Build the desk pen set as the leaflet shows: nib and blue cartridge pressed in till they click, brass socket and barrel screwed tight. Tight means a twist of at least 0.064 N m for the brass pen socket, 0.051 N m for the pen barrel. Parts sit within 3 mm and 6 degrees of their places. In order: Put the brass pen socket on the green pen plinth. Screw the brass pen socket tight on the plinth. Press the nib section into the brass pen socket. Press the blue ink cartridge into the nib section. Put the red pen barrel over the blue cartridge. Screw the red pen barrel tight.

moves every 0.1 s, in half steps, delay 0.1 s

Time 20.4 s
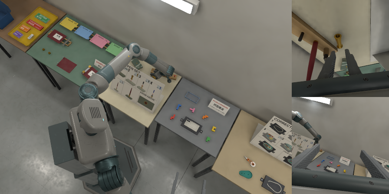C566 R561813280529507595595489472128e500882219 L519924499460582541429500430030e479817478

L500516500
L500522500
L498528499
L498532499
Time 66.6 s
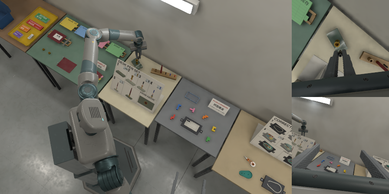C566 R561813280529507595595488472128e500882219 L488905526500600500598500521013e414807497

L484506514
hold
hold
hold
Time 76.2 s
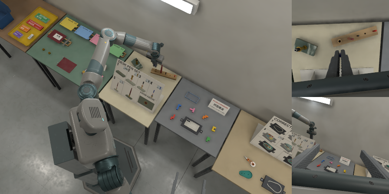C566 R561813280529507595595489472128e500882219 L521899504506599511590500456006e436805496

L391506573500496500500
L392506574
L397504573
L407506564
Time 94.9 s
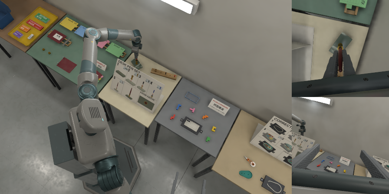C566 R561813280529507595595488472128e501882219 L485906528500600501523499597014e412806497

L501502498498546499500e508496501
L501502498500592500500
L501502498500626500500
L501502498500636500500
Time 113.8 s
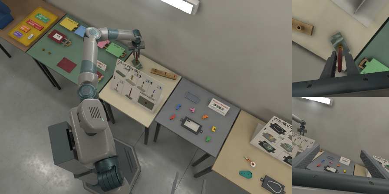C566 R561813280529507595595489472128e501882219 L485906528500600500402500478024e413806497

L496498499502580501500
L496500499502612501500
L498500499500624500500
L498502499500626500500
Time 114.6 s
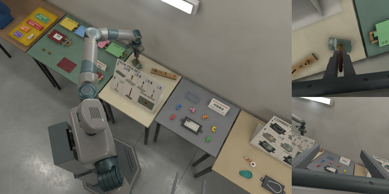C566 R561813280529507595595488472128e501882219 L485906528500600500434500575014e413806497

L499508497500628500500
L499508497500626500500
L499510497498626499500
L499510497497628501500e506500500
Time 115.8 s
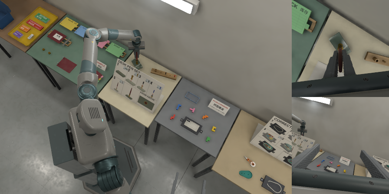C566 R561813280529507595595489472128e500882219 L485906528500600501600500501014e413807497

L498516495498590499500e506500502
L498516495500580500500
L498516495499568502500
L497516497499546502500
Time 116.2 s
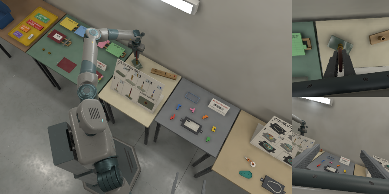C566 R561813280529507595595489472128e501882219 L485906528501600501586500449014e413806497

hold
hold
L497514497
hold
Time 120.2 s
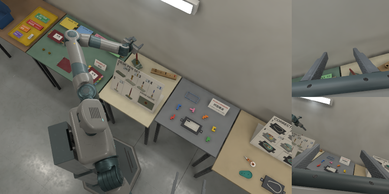C566 R561813280529507595595489472128e501882219 L488863534535558574579524444080e382805490

hold
hold
hold
hold
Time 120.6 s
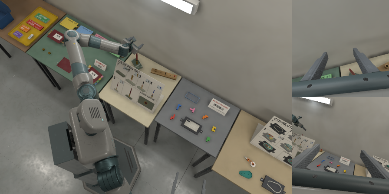C566 R561813280529507595595489472128e501882219 L488863534535557574580523444080e382805490

hold
hold
hold
hold
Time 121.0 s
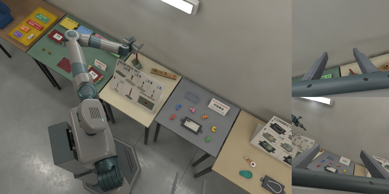C566 R561813280529507595595489472128e501882219 L488863534535557574580523444080e382805490

done
